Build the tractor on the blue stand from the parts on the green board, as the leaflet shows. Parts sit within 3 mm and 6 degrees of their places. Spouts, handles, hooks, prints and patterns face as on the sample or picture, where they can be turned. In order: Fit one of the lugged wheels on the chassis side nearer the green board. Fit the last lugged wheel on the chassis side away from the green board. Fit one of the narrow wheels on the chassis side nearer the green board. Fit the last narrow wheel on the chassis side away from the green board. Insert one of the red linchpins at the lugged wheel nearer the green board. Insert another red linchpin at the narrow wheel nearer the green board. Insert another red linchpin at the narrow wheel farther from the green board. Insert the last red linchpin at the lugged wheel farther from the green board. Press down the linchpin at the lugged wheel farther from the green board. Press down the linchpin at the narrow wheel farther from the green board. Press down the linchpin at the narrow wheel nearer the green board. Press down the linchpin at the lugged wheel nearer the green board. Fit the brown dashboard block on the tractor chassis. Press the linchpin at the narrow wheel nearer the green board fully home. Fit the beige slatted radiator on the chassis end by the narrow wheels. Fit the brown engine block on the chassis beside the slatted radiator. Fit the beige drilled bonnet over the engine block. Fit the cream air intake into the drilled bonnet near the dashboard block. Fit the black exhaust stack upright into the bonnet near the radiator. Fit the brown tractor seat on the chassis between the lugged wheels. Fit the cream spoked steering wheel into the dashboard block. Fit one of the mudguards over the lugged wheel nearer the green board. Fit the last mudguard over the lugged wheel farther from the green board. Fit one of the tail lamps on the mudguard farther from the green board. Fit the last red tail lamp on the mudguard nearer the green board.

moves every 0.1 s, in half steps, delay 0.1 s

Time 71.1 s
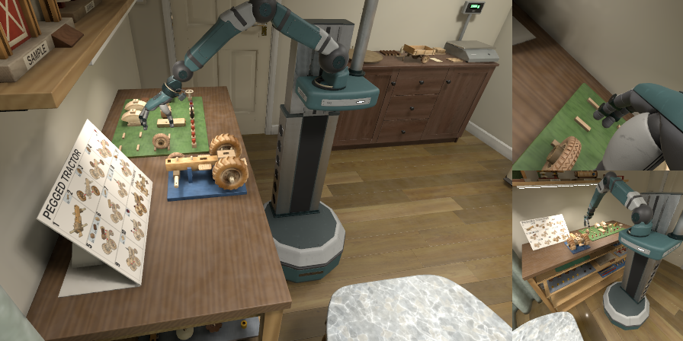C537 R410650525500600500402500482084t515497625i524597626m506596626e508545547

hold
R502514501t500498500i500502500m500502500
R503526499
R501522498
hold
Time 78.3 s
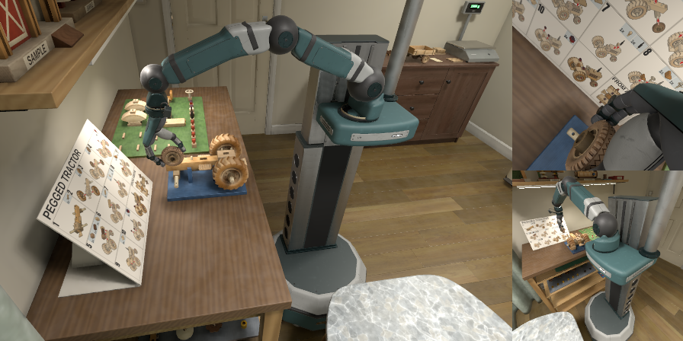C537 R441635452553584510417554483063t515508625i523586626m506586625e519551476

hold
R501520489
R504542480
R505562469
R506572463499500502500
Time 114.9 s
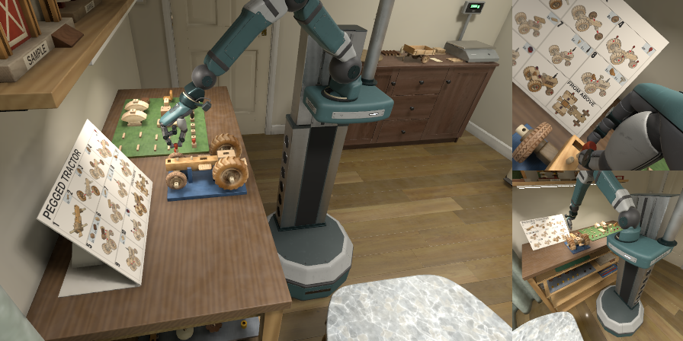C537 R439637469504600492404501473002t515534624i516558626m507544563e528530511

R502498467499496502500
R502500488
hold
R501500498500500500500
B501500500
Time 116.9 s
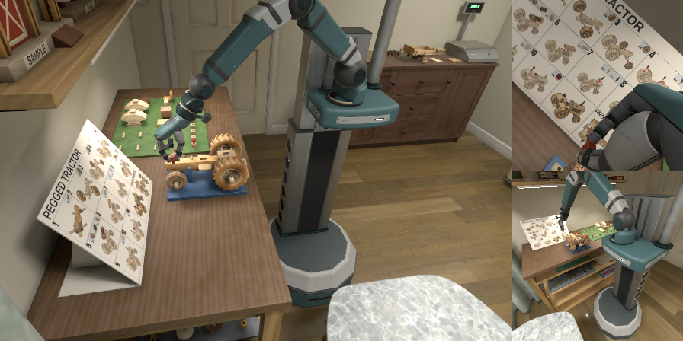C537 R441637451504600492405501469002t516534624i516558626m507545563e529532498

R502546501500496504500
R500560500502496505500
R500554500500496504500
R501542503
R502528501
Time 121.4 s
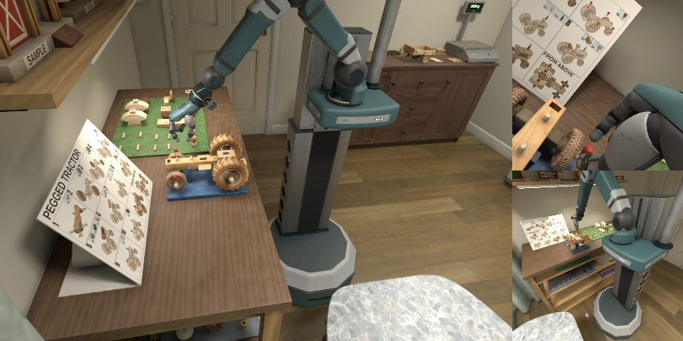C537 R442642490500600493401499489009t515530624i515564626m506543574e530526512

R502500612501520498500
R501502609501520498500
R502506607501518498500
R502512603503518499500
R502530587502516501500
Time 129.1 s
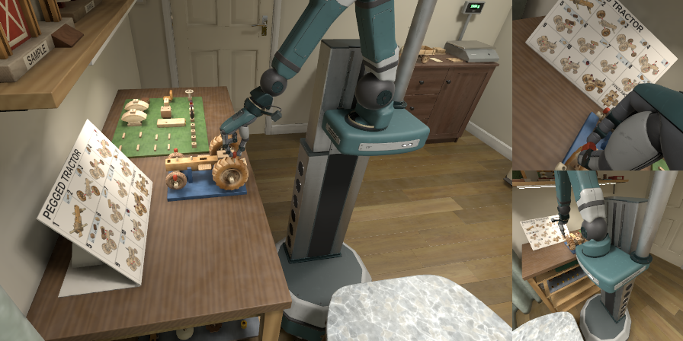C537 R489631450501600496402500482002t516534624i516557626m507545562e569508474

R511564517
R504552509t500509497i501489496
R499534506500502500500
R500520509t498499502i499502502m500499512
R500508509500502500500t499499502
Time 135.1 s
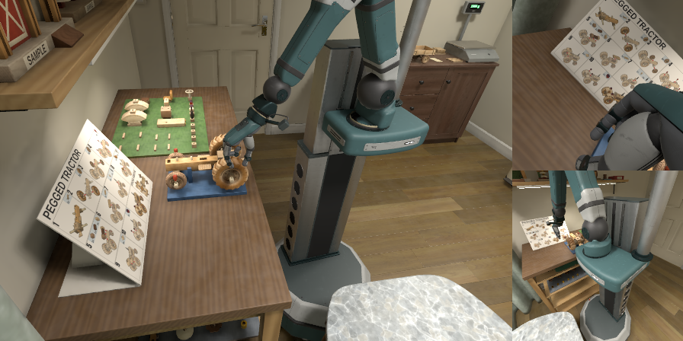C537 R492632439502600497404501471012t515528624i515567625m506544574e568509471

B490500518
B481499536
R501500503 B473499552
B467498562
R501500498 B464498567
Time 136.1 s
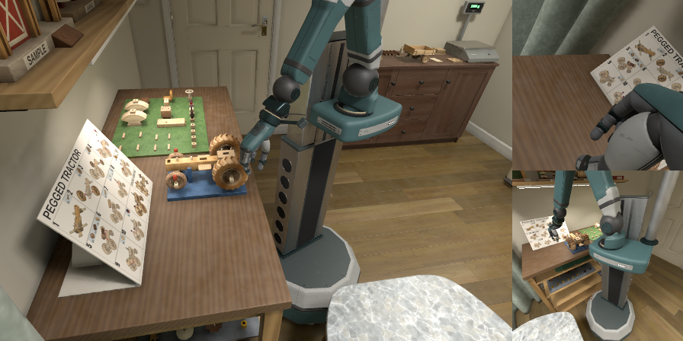C537 R505632432503600497419501442012t515528624i515567625m506544574e567509487

B497500510
R498500499 B501500516
R501500498 B501500533
B500500550
B500500562
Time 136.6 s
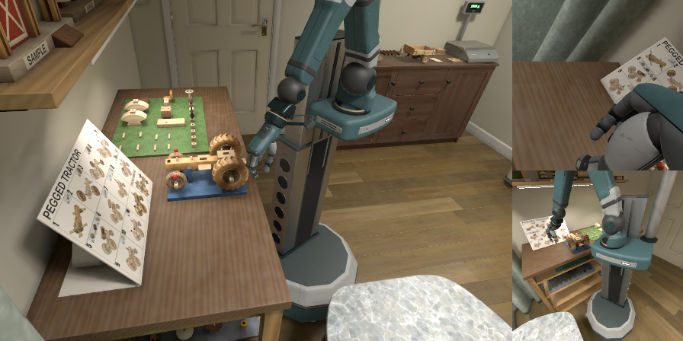C537 R510632428503600498424501436012t515528624i515567625m506544574e568509488

R501500498 B500500569
B500500571
B500500569
B500500563
B500500551
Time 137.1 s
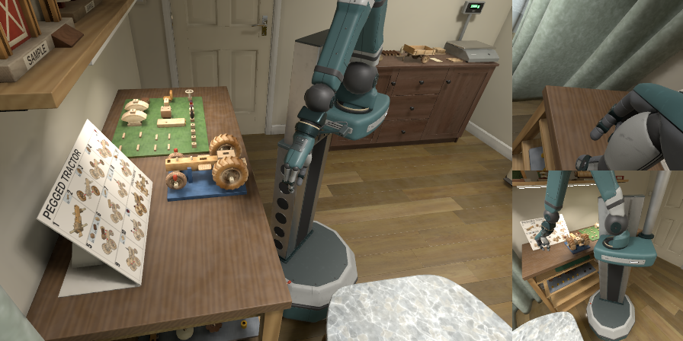C537 R535632414504600498441501419012t515528624i515567625m506544574e576509485

R500500500 B500500535
B500500518
hold
R500500500
hold
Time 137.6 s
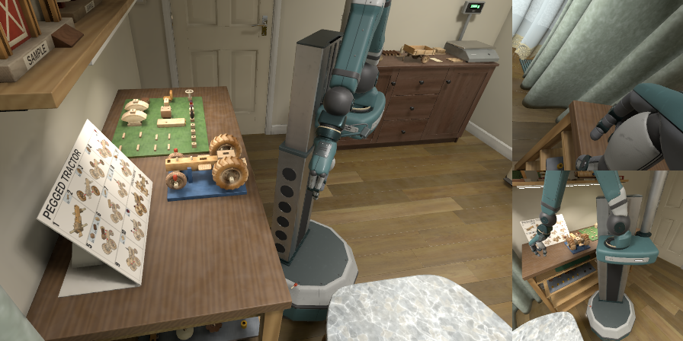C537 R547632410504600499451501413012t515528624i515567625m506544574e580509485

hold
hold
hold
hold
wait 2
R496524498500496504500
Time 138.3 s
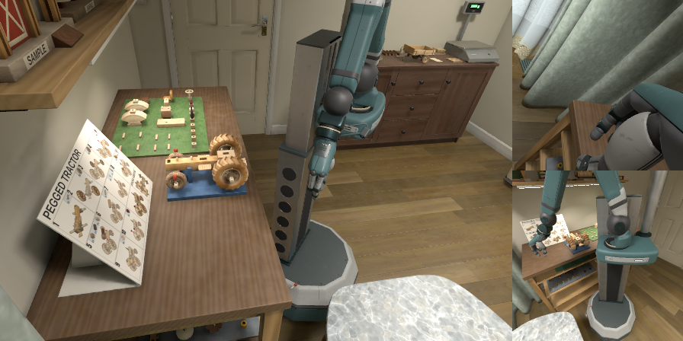C537 R547632410504600499451501413012t515528624i515567625m506544574e579509485

R491550495500490509500
R488572496501488512500
R489582499500486513500
R491588504501484516500
R494588508501484516500
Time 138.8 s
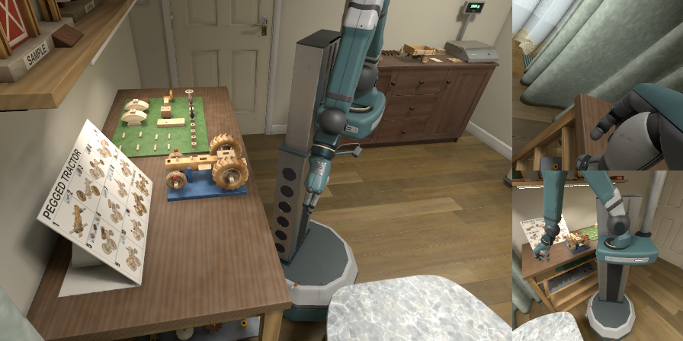C537 R544648409495600499460497409012t515528624i515567625m506544574e574515474

R495588513501484516500
R497586519501484516500
R500586525501484516500
R503584529501484516500
R506584532501484516500
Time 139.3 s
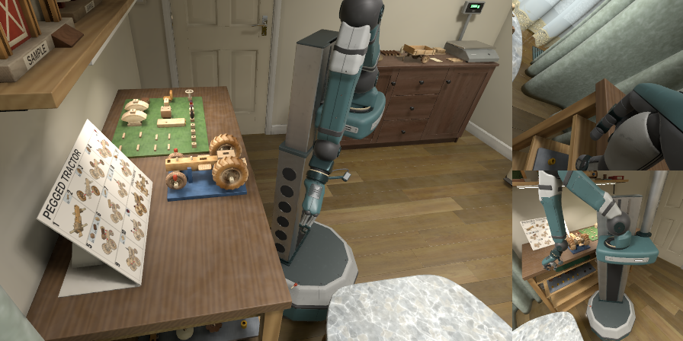C537 R543671414480598498474493404012t515528624i515567625m506544574e564531457

R507582538500484518500
R511578544501484519500
R514574550502484517500
R517570554502486517500
R519566558501484519500
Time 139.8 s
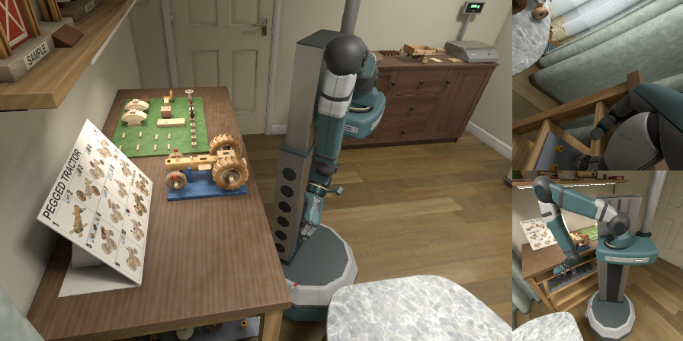C537 R545691425465594496490492401012t515528624i515567625m506544574e556553444

R522562561503484520500
R524558567503486520500
R526552570503486520500
R529546574503486520500
R531540575503486520500
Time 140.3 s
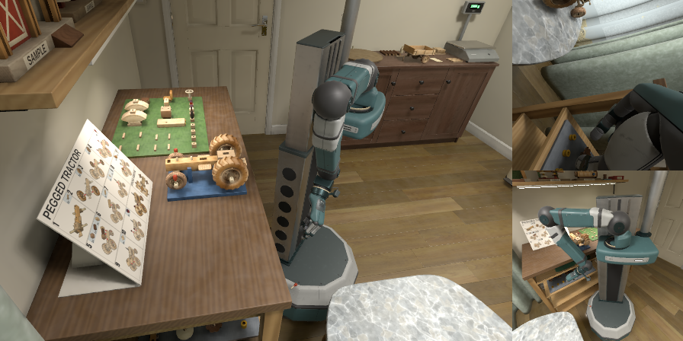C537 R551706442450586492505493400012t515528624i515567625m506544574e552580438

R533534578503486520500
R533526578503486520500
R533520578503488520500
R528514567502490517500
R523508551502492513500
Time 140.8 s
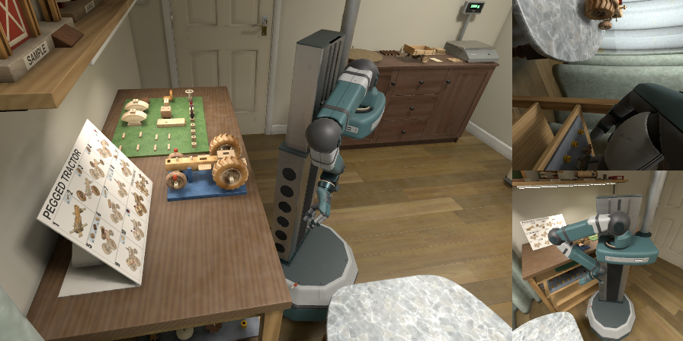C537 R559713462437576487518498402012t515528624i515567625m506544574e552607440

R513504527
R504500509501498503500
R499500502
hold
hold
R500504500
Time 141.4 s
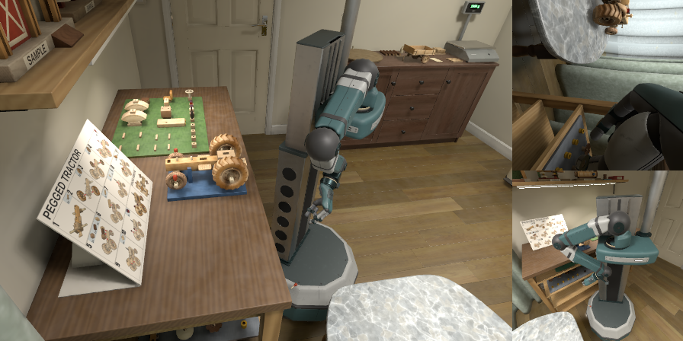C537 R561713467434573486521500402012t515528624i515567625m506544574e552616442

R500510500e500510500
R500516500e500518500
R500522500e500524500
R500530500e500530500
R500538500e500538500
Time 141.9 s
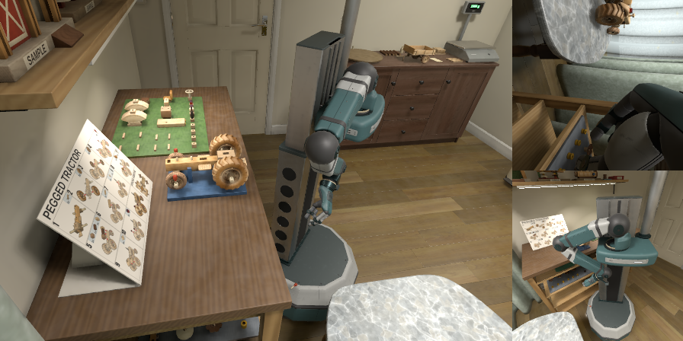C537 R561717467434573486521500402012t515528624i515567625m506544574e552619442

R500542500e500542500
R500548500e500546500
R500554500e501550503
R500548500e502546501
R500540500e500540500
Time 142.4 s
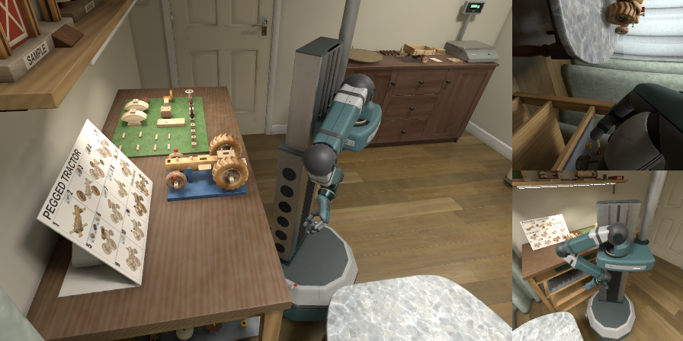C537 R561729467434574486521500402012t515528624i515567625m506544574e553631443

R500538500e500540500
R500540500e500540500
R500538500e500538500
R500538500e500538500
R500540500e500540500
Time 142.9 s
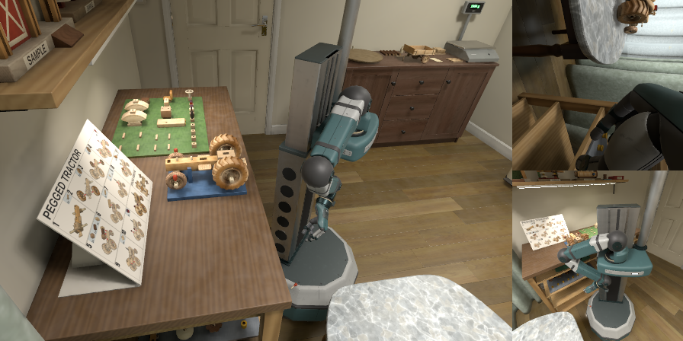C537 R561740467434574486521500402012t515528624i515567625m506544574e553641443

R500540500e500540500
R500540500e500540500
R500538500e500540500
R500542500e500542500
R500542500e500542500
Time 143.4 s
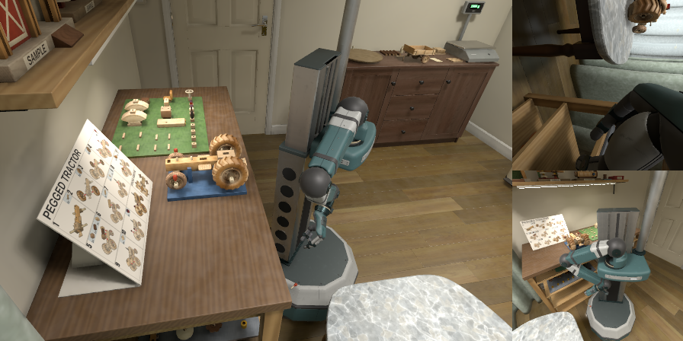C537 R561750467434574486521500402012t515528624i515567625m506544574e553652443

R500542500e500542500
R500540500e500540500
R500540500e500540500
R500540500e500540500
R500540500e500540500
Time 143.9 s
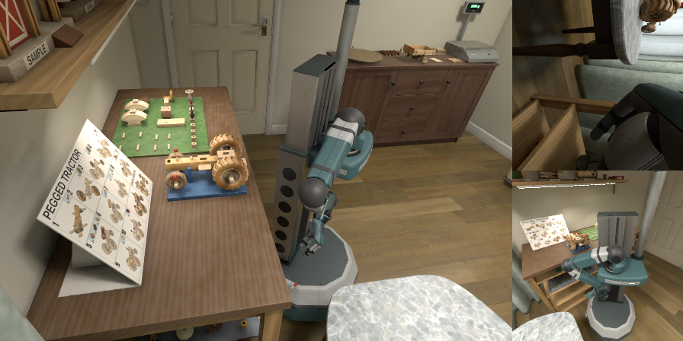C537 R561761467434574486521500402012t515528624i515567625m506544574e553663443

R500540500e500540500
R500540500e500540500
R500540500e500540500
R500540500e500540500
R500538500e500540500
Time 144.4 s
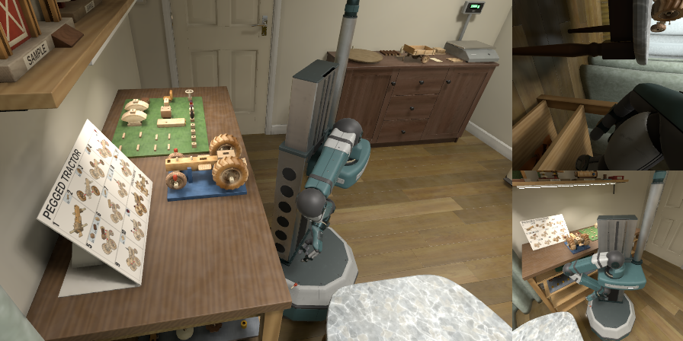C537 R561772467434574486521500402012t515528624i515567625m506544574e553673443

R500540500e500542500
R500544500e500544500
R500544500e500544500
R500542500e500542500
R500542500e500542500
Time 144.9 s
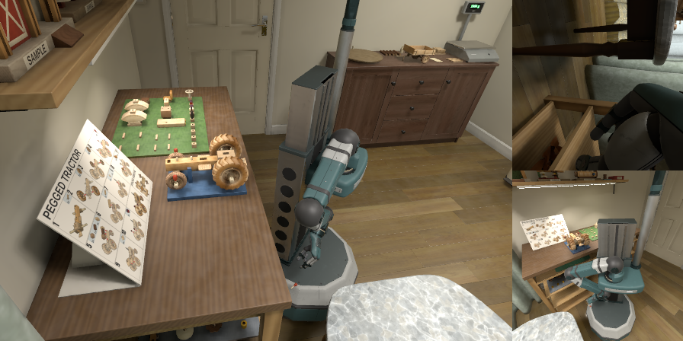C537 R561783467434574486521500402012t515528624i515567625m506544574e553685443

R500540500e500540500
R500542500e500542500
R500540500e500542500
R500542500e500544500
R500544500e500544500
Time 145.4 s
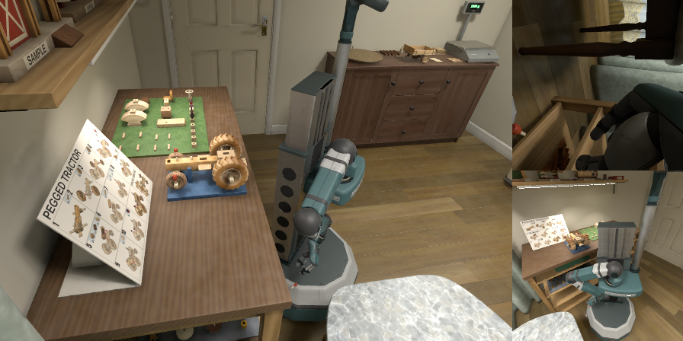C537 R561793467434574486521500402012t515528624i515567625m506544574e553696443

R500544500e500542500
R500540500e500540500
R500536500e498538499
R500530500e497534496
R500522500e498526499
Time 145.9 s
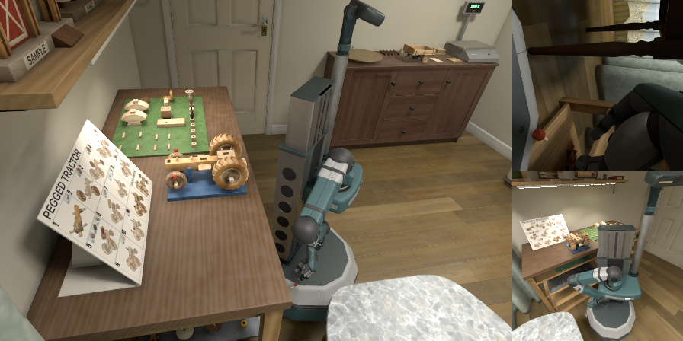C537 R561805467434574486521500402012t515528624i515567625m506544574e553707442

R500516500e500516500
R500510500
hold
hold
hold
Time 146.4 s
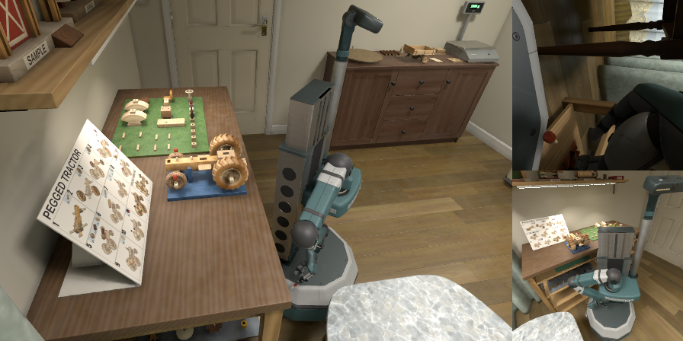C537 R561808467434574486521500402012t515528624i515567625m506544574e553710442

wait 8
Rt500500501i500501501
Rt499493502i499509502
Rt499479503i499523502
Rt500468500i500533498
Rt501468497i501530495
Rt501478496
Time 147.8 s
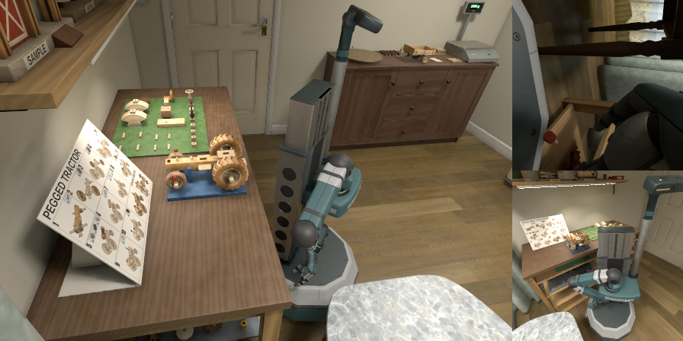C537 R561808467434574486521500402042t514509627i514590628m506544574e553710442

hold
Rt500496499i500504499
hold
R500504500499500502500t500509501i500489501
R500516500496500503500t500511501i500489502
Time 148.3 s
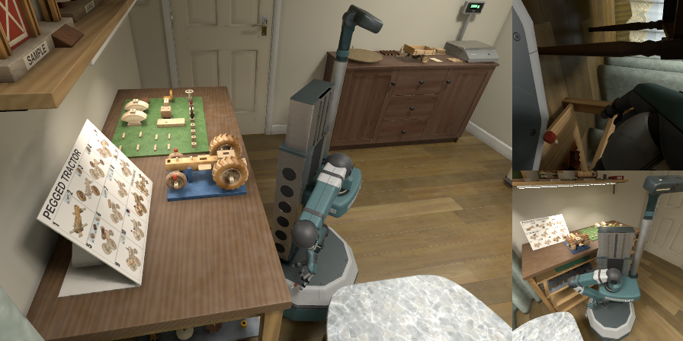C537 R561808467434574486521500402072t515488623i515606624m506544574e553710442

R502524501494500503500t500513501i500485497
R502528501493500505500t500511497i500487490
R502528501493500505500t500511491i500486484
R502528501493500505500t501513483i501489486
R502524501494500503500t500509485i501490492
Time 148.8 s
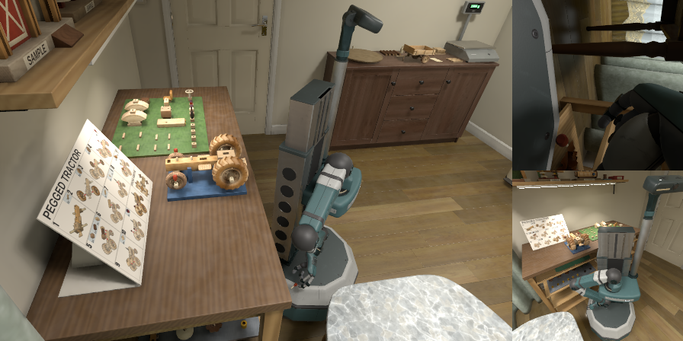C537 R561814467431570482521495402041t516507622i516582616m506544574e554718445

R502514501496500503500t500511490i501490497
Rt500511496i500494499
Rt500505500i500499500
Rt500500499i500497499m501500498
Rt501500500i500498500m501500500
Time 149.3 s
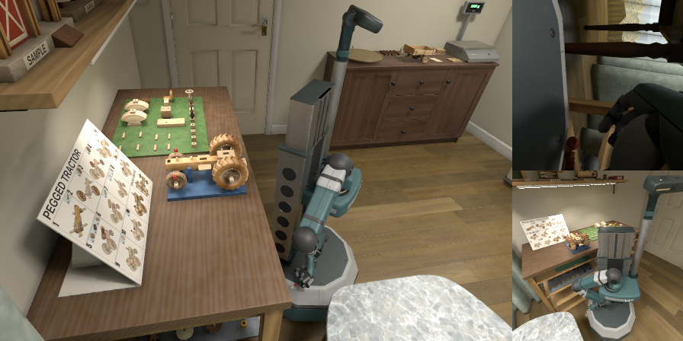C537 R561817467430568479521493403019t516523607i517570607m506544574e555723447

hold
Rt501504500
R500502500t500501500i501498500m499500500
R500506500500500500500t500501500i500500501
R501512498t500502499i500498499m500500499
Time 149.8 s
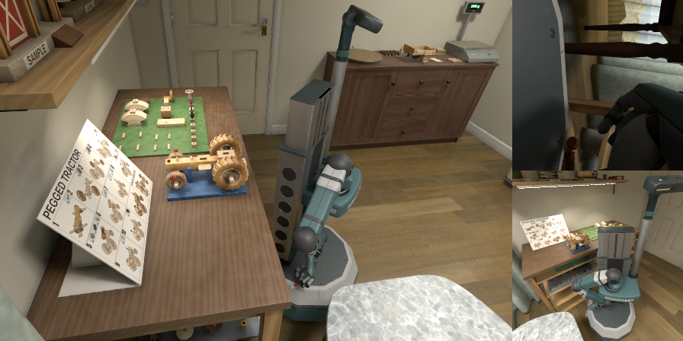C537 R561817467430568479521493403017t517524606i517568607m506544574e555723447

R501516498t500501500i500501500m500500501
R500516500i500501500m500500501
R500516500
R500514500
R502508501
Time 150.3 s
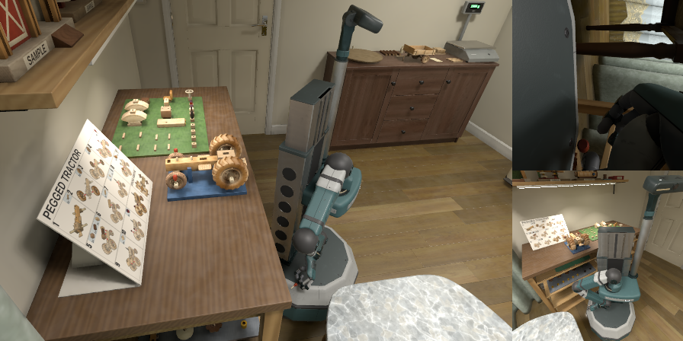C537 R561821467430568479522493403016t517525606i517568608m506544575e556725448

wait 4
Rt499501501i500499500
Rt500502502i501499501
hold
Rt500502501i501499501
Rt500503501i501499501
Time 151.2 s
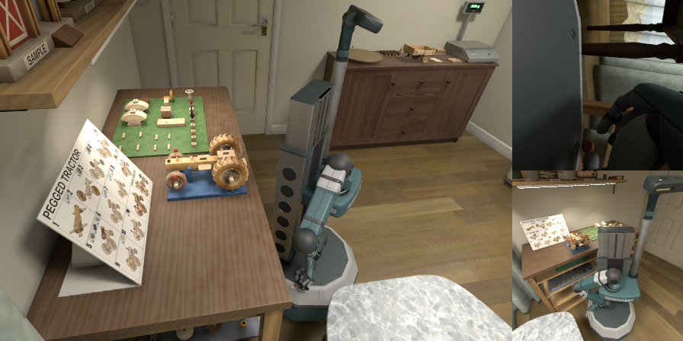C537 R561822467430569479522493403014t517527608i518568609m506544575e556726448

Ri501499501
Ri501499501
Rt500502501i501499501
hold
Rt500501502i501499501
Rt500501502i501499501
Ri501499501
Rt500501501i501498500
Rt500501501i501498500
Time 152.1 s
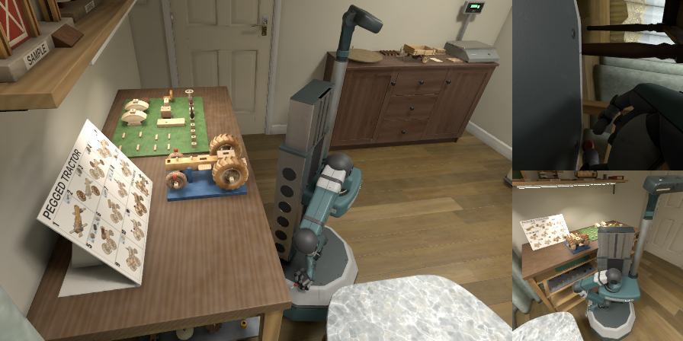C537 R561822467430569479522493403008t517531612i521565611m506544575e556726448

Rt501499497i499499499
R500500500503500499500t500490495i495508497
R500500500506500497500
R501500498506500497500
R500500500t500497499i499503499
Rt500499499
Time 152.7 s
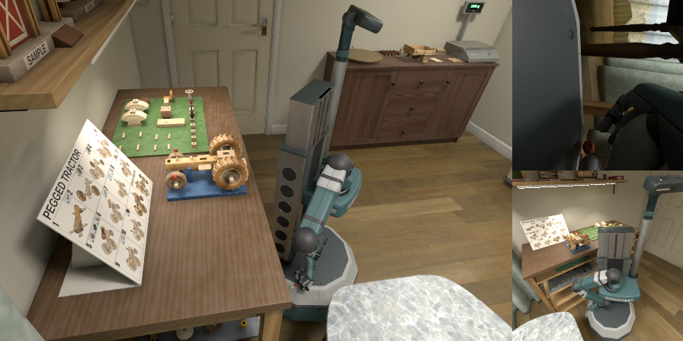C537 R561822467431570481522495403021t517522607i517572608m506544575e556724447

R500500500
hold
Rt500499503i499502504
Rt501492512i498511513
Rt500480517i498523516
Rt500471513i500525511
Rt498475505i501520503
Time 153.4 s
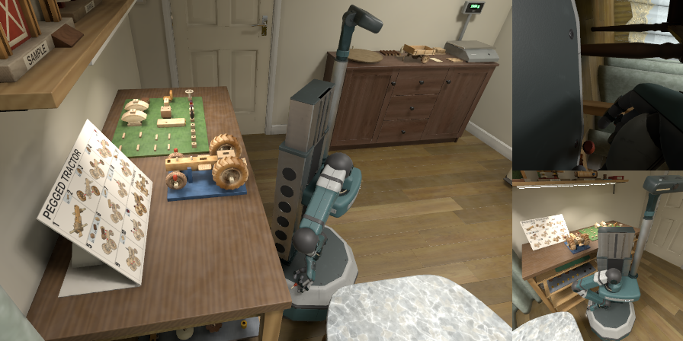C537 R561822467431570482522496402043t516509621i514591624m506544575e556724447

Rt499484500i501510499
Rt501493499
Rt500497499
hold
hold
hold
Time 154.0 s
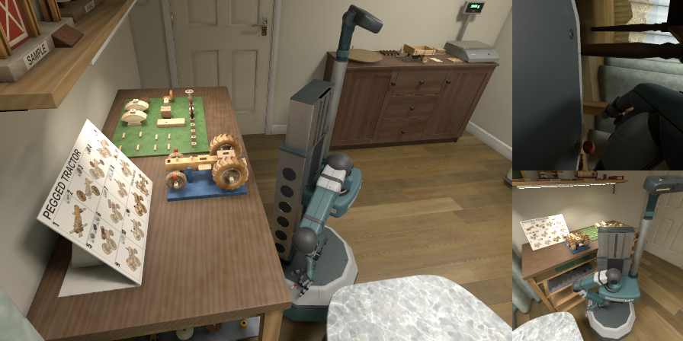C537 R561822467431570482522496402072t515488623i515605624m506544575e556724447

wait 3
Rt500503501i500498501
Rt500518502i500482502
hold
Rt500514500
Rt501511500i500491500
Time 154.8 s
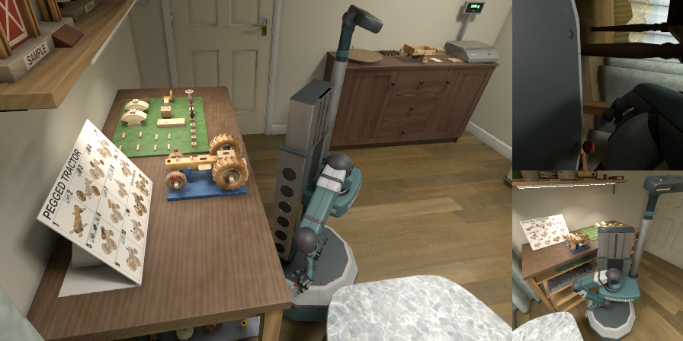C537 R561822467431570482522496402049t514502625i515589626m506544575e556724447

Rt501513500i500489500
Rt501514500i500489500
Rt501512500i500489500
Rt501509500i500487500
Rt501509500i500494500
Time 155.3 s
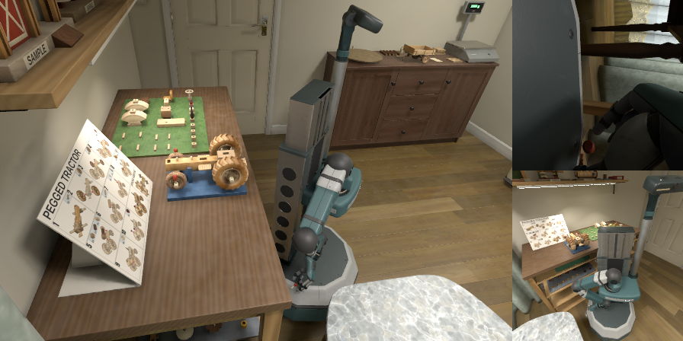C537 R561822467431570482522496402025t514519624i515574626m506544575e556724447

Rt501509500i500493499
Rt501502500i500494499m500500499
Rt501504500i500497500
Rt501503499i500497499
Rt501508498i501493498m500500498
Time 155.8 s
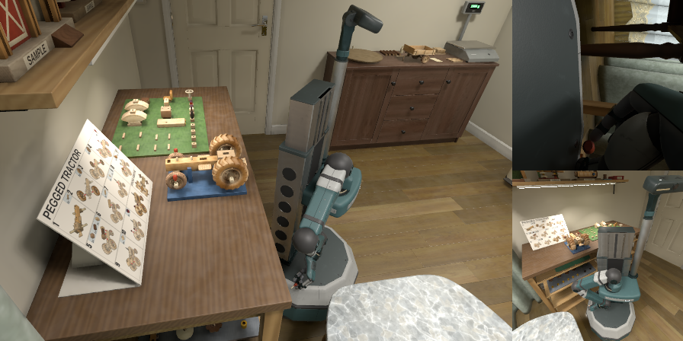C537 R561822467431570482522496402013t515526625i515565625m506544574e556724447

Rt501502500i500501500m500500501
hold
hold
Rt500498501
Rt500498500
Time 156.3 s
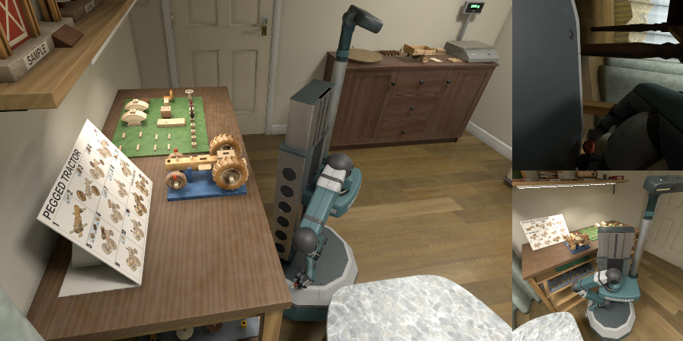C537 R561822467431570482522496402010t515530624i516565625m506544575e556724447

Rt500498500
Rt500498500
hold
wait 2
Rt501504500i500496500
hold
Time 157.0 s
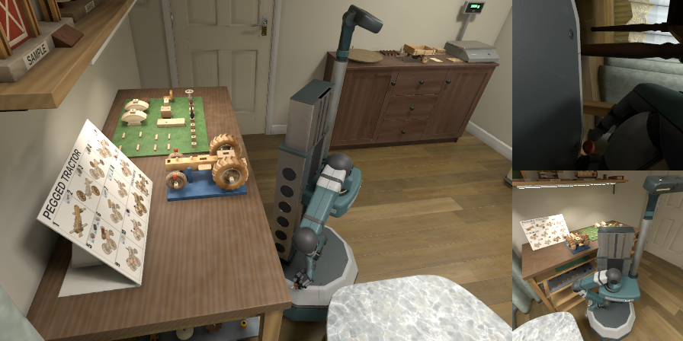C537 R561822467431570482522496402012t515528624i516565625m506544575e556724447

Rt500505500i500496500
Rt500504500i500496500
Rt500504500i500496500
Rt500504500i500495500
Rt500501500i500499500
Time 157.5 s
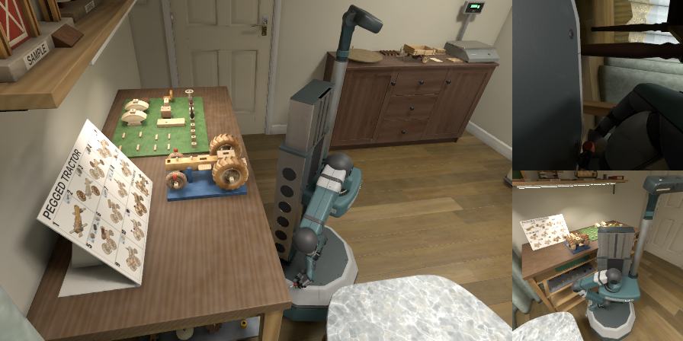C537 R561822467431570482522496402004t515533624i516560626m506544575e556724447

Rt501504498i501495498m500500498
Rt501505498m500500497
Rt501507498i501494498
Rm500500497
Rm500500497
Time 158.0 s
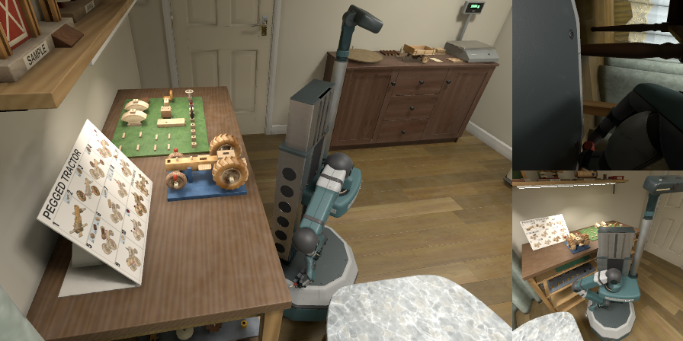C537 R561822467431570482522496402002t515534624i516558625m506544572e556724447

Rt500505499m500500497
Rm500500497
hold
hold
R500494500
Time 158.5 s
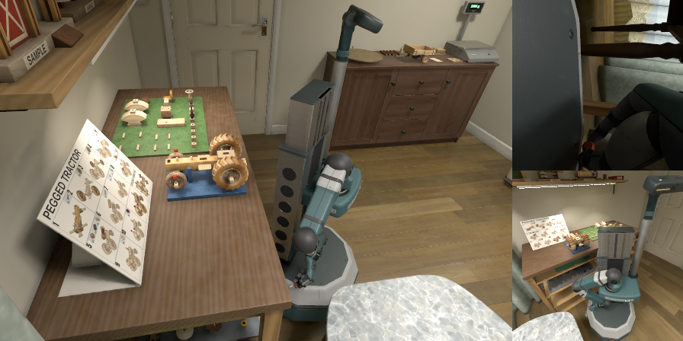C537 R561822467431570482522496402002t515534624i516558625m506544568e556724447

R500488500
R500486500
R500488500m500500498
R500492500
hold
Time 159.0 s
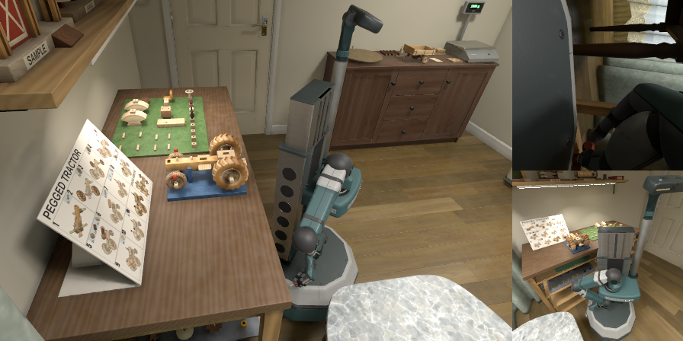C537 R561820467431570482522496402002t515534624i516558625m506544567e555722446

hold
hold
R500498500
R500494500
R500488500e500488500
R500480500e500480500
